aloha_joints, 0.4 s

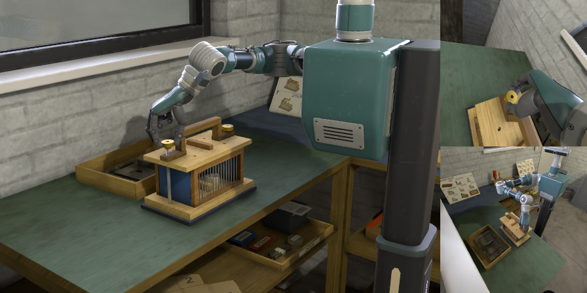R joints 81 28 -80 116 58 -73 51, 479 83 1055, -2 1 -100, 79 61 -1, 24, tips 15 27 124, 24 67 126, 6 66 125, -10 43 56, -22 42 51. Torso joints 750. Base. Camera -316 1100 1486, 50 -80 -33, -85 -53 -1
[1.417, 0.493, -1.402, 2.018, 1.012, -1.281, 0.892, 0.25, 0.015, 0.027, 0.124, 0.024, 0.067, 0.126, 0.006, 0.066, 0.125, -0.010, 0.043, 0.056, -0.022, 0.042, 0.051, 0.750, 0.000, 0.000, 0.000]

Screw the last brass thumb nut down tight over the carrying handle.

[1.418, 0.489, -1.399, 2.015, 1.016, -1.286, 0.891, 0.10, 0.017, 0.046, 0.118, 0.022, 0.056, 0.123, 0.006, 0.058, 0.122, -0.011, 0.042, 0.056, -0.022, 0.042, 0.051, 0.750, 0.000, 0.000, 0.000]
